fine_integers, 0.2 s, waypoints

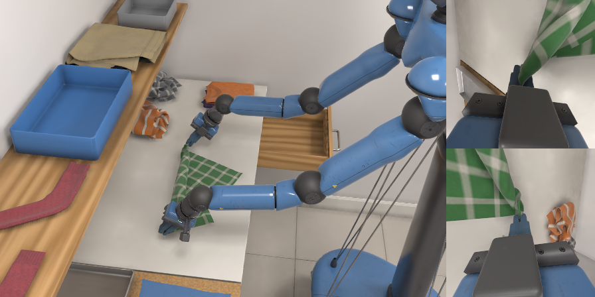R 777 -238 808, 59 5 -81, 81 -11 58, 2. L 778 233 811, 57 -13 -81, -82 -9 -56, 6. Base. Camera 459 1408 2083, 9 -78 -62, -99 -13 2
77658,-23845,80844,19778,18026,6973,232,77758,23329,81072,-19708,18805,-7575,616,0,0,0

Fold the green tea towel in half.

77646,-23848,80847,19773,18039,6962,0,77718,23323,81152,-19712,18820,-7563,3516,4,17,3
